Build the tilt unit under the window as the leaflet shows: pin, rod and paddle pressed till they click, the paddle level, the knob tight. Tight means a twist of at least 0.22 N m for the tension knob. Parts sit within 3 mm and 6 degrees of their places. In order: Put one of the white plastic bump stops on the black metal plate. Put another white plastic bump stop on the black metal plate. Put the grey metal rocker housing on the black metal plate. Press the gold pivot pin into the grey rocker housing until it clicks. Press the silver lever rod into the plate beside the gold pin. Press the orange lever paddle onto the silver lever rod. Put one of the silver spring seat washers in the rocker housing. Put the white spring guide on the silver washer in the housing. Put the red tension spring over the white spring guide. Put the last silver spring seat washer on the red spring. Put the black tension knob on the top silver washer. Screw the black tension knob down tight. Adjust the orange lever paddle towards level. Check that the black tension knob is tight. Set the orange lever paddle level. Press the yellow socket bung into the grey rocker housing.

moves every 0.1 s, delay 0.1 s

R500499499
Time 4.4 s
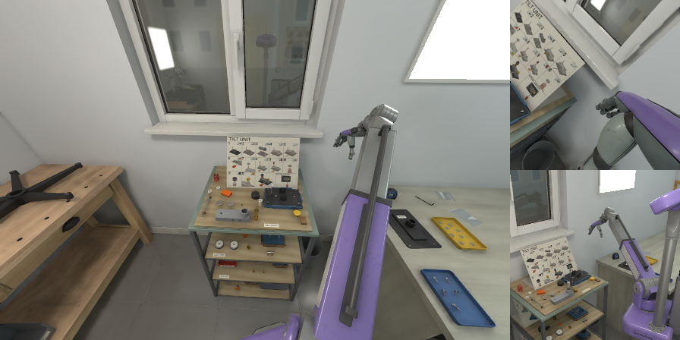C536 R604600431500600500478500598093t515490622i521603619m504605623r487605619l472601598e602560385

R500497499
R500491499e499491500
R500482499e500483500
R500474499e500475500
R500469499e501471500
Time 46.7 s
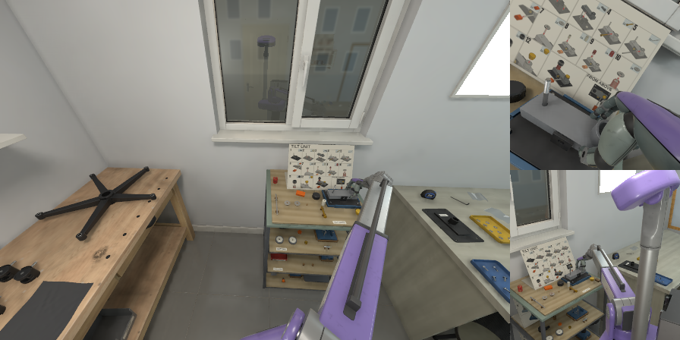C537 R645683439481598501505500600047t515514622i524576623m506577623r492529564l483531556e641632391

R499499499
hold
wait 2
R499499499t501520496i499491499m500492498
R499500499t500503500i500498500m500499500r500500499l501500500
Rt500499500i500501500m500501500r500500499l500500499
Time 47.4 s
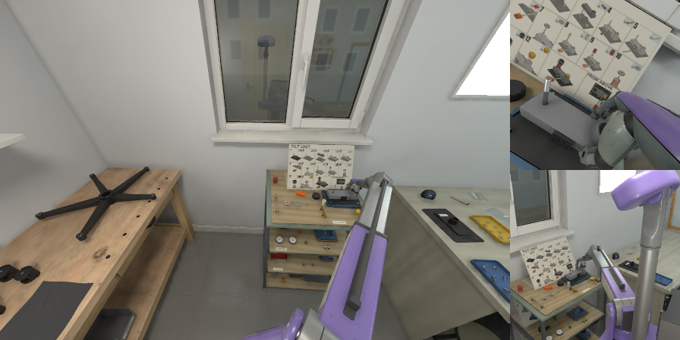C537 R645683439481598501505500600047t515514622i524576623m506577623r492529564l483531556e641633391

Rr499500500l500500501
Rt500500499i500501500m500501500r499500500l500500501
R499497499t500499500i500501500m500501500r500500501l500500501
R499489499t500496500i500504500m500504500r501500500
R499480499500501500500t500495500i500506500m500506500r500500503l500500505
R495471496500507499500t500498500i500505500m500504500r499501506l500500509
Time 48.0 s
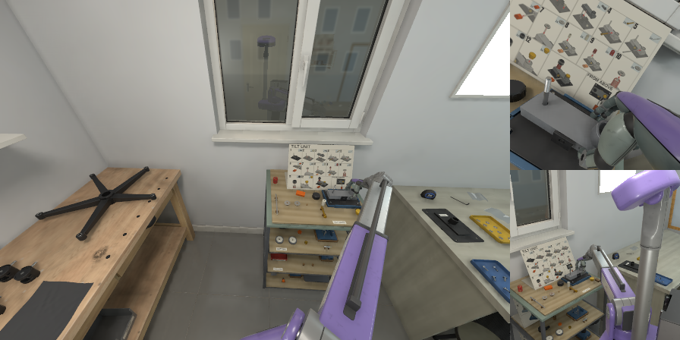C536 R644681441481598501505500600054t516511622i524579623m506580623r492529565l482531556e640632393

R488470492499515498500t499501500m500502500l501499508
R476475486499524497500t499503500l500501506
R467485481499530496500r500501503l500502504
R462495478499533496500r500501503l500502504
R461502477498534496500r500501503
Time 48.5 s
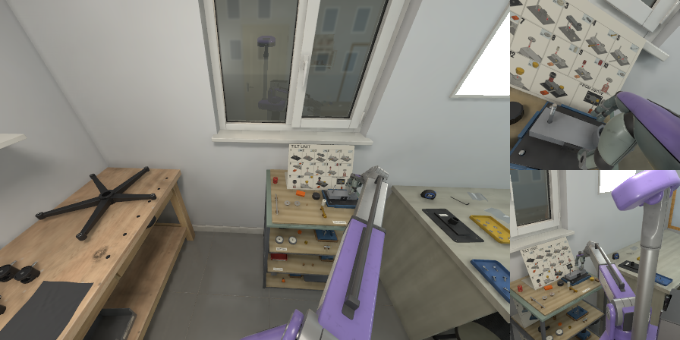C536 R637670437485599505533501594059t515510622i524584623m506584623r491530572l482531565e624622386

R463508478497535496500r500501503
R464511479497536496500l500500502
R465512481496536496500r500500502
R465513481496535497500
R464514480495535497500r500500501l501500502
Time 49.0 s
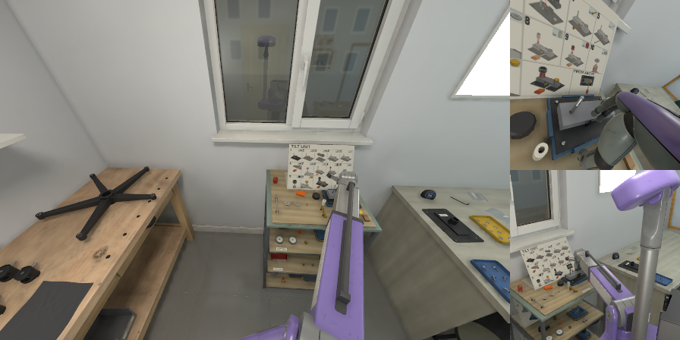C536 R620674426494600507580500560058t515511622i524584623m506584623r492532577l482532569e592624380

R464515479495535498500
R463516479495534499500
R464516480496530499500
R471515483496523500500
R479511488497515500500
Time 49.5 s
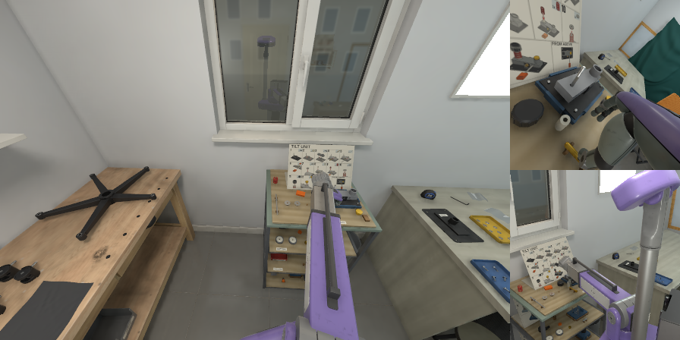C536 R604681417500600503600500509058t515511622i524584623m506584623r492532578l482532570e570630385

R489507493
hold
hold
hold
hold
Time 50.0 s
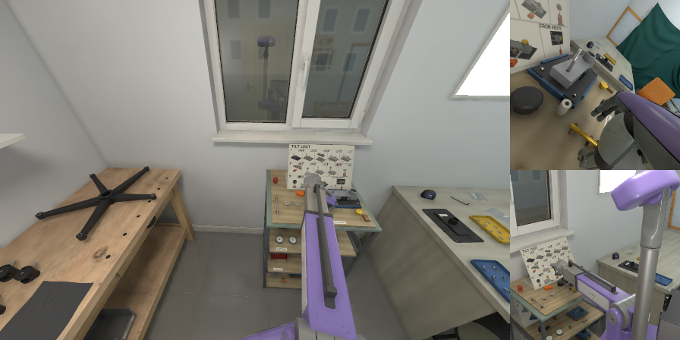C536 R598684413500600500600500496058t515511622i524584623m506584623r492532578l482532570e565632386

hold
R500503500500501500500t500504500i500496500m500496500
R500507500t500507500i500493500m500493500
R500510500t500510500i500490500m500490500
R500509500t500510500i500489500m500489500
R500508500i500489500m500489500
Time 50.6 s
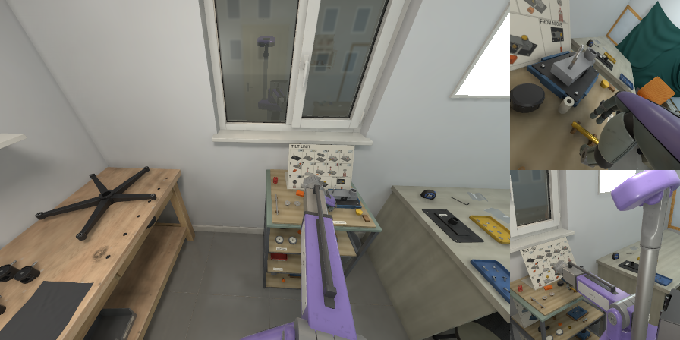C536 R598687414500600500600500495043t515518622i524576623m506576623r492532578l482532570e565634387

R500507500i500495500m500495500
R500506500t500503500i500495500m500496500
R500505500t500504500
R500504500t500505500
R500503499t500505498i499497499m500497499
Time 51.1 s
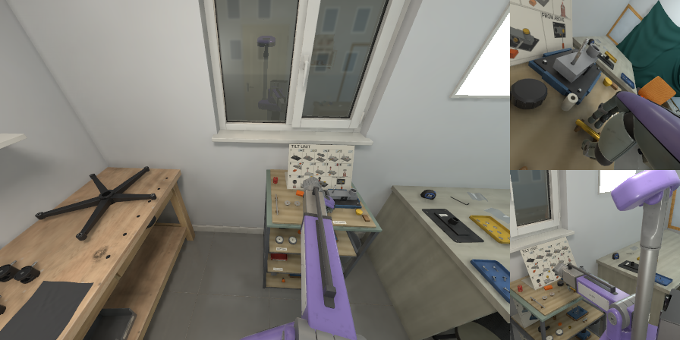C536 R598691414500600500600500495026t515525623i524567623m506567623r492532578l482532570e565638387

Rt500503499i499500500m500499500
hold
Ri500501500m500501500
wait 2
Rt500502500i500497500m500496500
Rt500504500
Ri500497500m500496500
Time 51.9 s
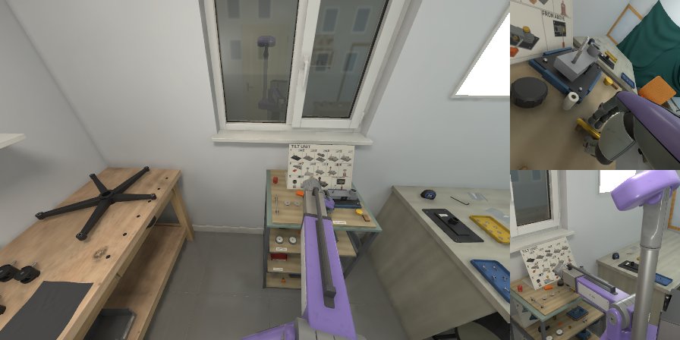C536 R598691414500600500600500495021t515529622i523565623m506565623r492532578l482532570e565638387

Rt500504500i500496499m500495500
Rt500504500m500495500
Rm500495500
Rt500503500m499500500
Rt500503501i500501501m500501500
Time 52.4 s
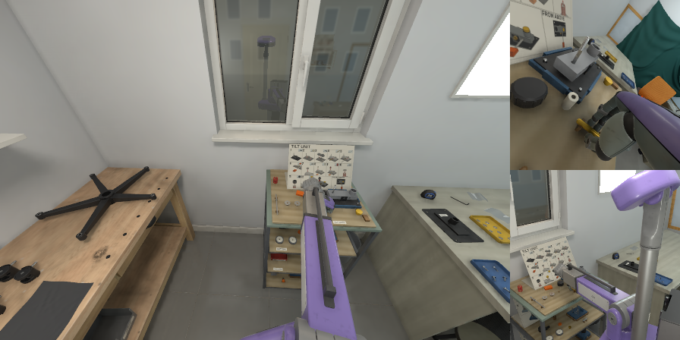C536 R598691414500600500600500495009t515535622i523560622m507559623r492532578l482532570e565638387

Rt500504501
Rt500499500i500500501
Ri500497499
Ri500496499
hold
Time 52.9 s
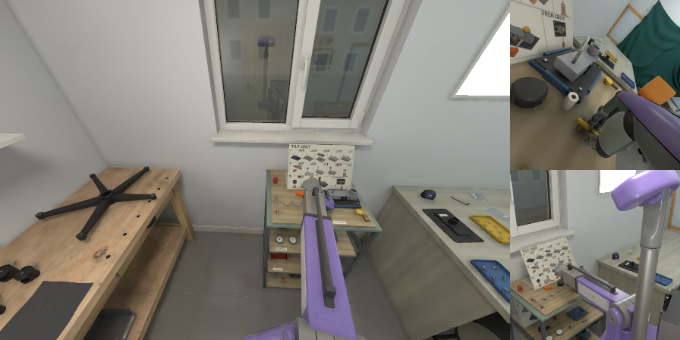C536 R598691414500600500600500495009t515536622i523560622m507560623r492532578l482532570e565638387

Rt500504499i500502501m500497499
Rt501509497i499500500m500495498r500499497l501500498
Rt501513495i499498499m499493497r500499496l501499496
R500497500t501511496i499496499l502499496
R500493500m499493497r500499496l502499496
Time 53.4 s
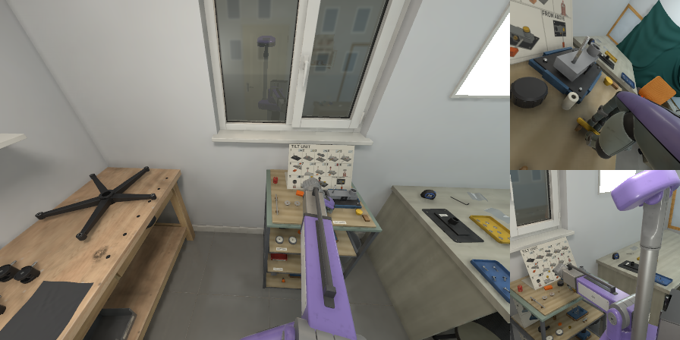C536 R598691414500600500600500495006t515538621i523560622m507559623r492531576l482532568e565638387

R507488501t501509497r500499496l502500496
R519486504r500499496l501499496
R537487508r500499496l501499496
R554490513r500499496l500499496
R564492515
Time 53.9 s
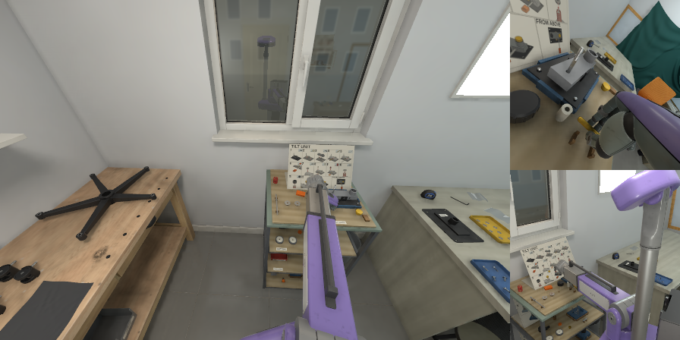C536 R605687416500600500600500495006t516539621i523560622m506559623r492530571l484530562e570635389

R564495515r500499496
R554498513500500500500t500509497r500499496l500501499
R539501509
R524501505r500500496l500501499
hold
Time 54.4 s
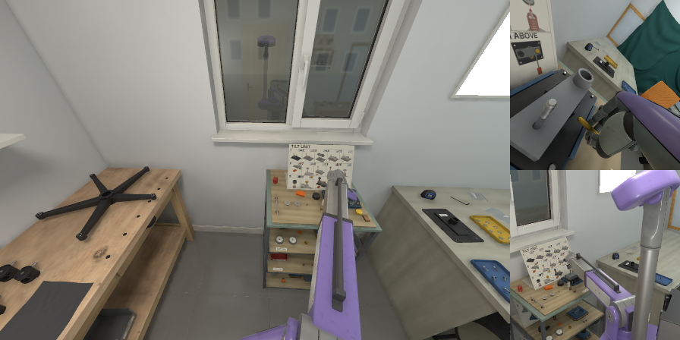C536 R631685422499600499600501495006t516539621i523560622m506559623r492528567l483530558e594633397

hold
hold
hold
hold
R499499500500498500500
R499499500499496500500
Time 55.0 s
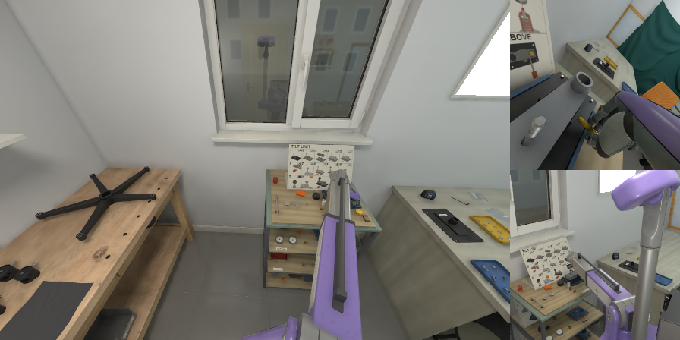C536 R634685423500600500600500495006t515539621i523560622m506559623r492529565l483531557e596633398

R499499499499494500500
R499498499499494500500
R499498500
R500499501t499509496r499500498
R500499503
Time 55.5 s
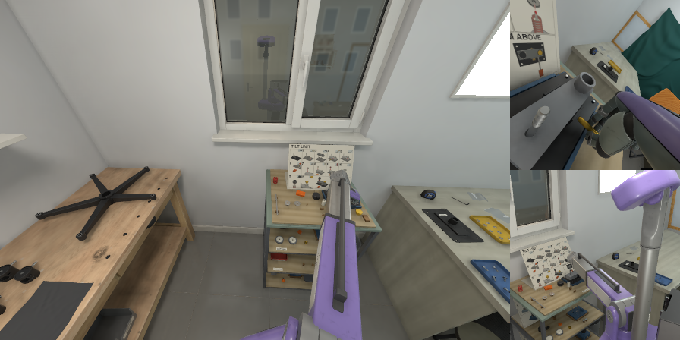C536 R633685423500600498600500502006t515539621i523560622m506559623r492529565l483531557e596633396

R500499504
R500499505
R500499505
R500499505
R500498505
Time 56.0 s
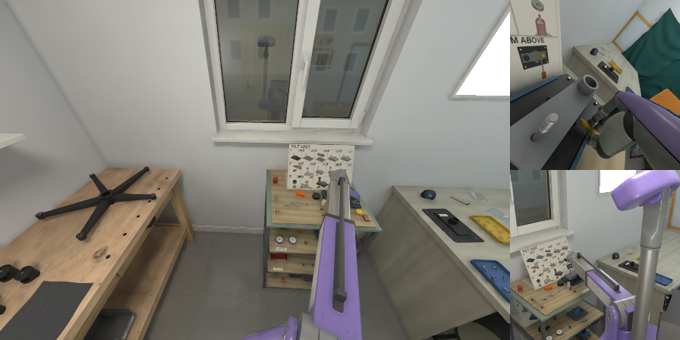C536 R634685425500600498600500502006t515539621i523560622m506559623r492528564l483531557e596633399

R500499505
R500499505
R500499505
R500498505
hold
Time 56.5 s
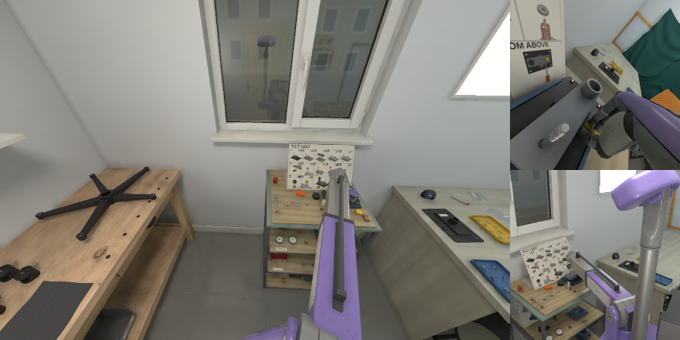C536 R634685428500600498600500502006t515539621i523560622m506559623r492528564l483531557e596633401

hold
hold
R500499499t499506498i500497499m500495498
Rt500502499i500499499m500498499r500500499
Rt500499500i500501500m500501500r500500501
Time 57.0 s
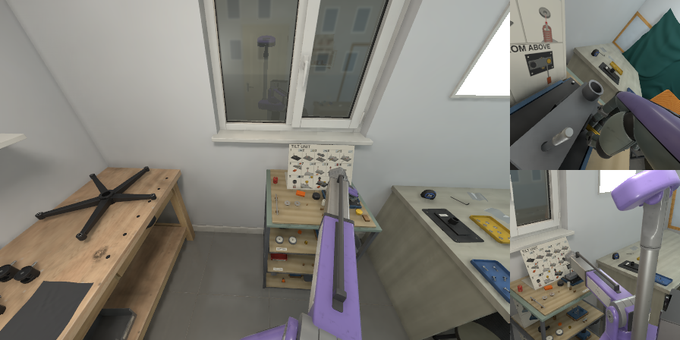C536 R634685429500600498600500502006t515538621i523560622m506559623r492528564l483531557e596633402

Rr499500500
Ri500502501m500501500r500500499
R499499497t500499500m500501500r500500499
R499500489500501500500t500497500i500504500m500503500
R499500479501503500500t500492500i500507500m500507500r500500503l500500503
